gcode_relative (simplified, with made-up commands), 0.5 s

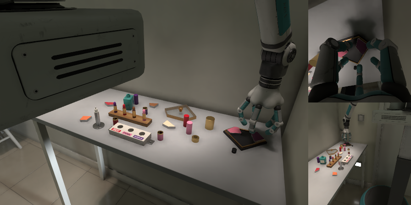R 654 -186 68, 0 0 -100, -87 -49 0, 66, tips 0 -41 147, 39 -13 146, 24 33 147, -24 33 147, -38 -13 146. Base. Camera -13 -269 454, 68 57 -46, 63 -77 -1

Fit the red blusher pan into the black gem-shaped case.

G91 G1 X-28.0 Y115.8 Z32.0 A0.0 B0.2 C8.4 S73.8
